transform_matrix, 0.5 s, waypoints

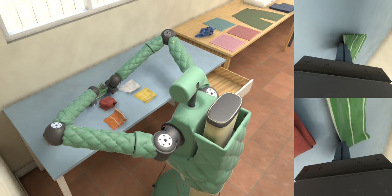R 816 -49 819, 55 -7 -83, 82 -10 56, 2. L 841 145 818, 56 -7 -83, 82 -10 56, 2. Base. Camera -353 895 2031, 48 -58 -66, -78 -63 -1
right matrix: 0.127 0.824 0.552 0.816 0.992 -0.105 -0.072 -0.049 -0.002 0.557 -0.831 0.819; gripper: 0.002
left matrix: 0.127 0.821 0.556 0.841 0.992 -0.104 -0.073 0.145 -0.002 0.561 -0.828 0.818; gripper: 0.002
base: 0.000 0.000 0.000

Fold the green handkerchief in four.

right matrix: 0.136 0.824 0.551 0.819 0.991 -0.111 -0.078 -0.050 -0.003 0.556 -0.831 0.822; gripper: 0.018
left matrix: 0.127 0.822 0.555 0.845 0.992 -0.104 -0.074 0.145 -0.003 0.560 -0.828 0.822; gripper: 0.018
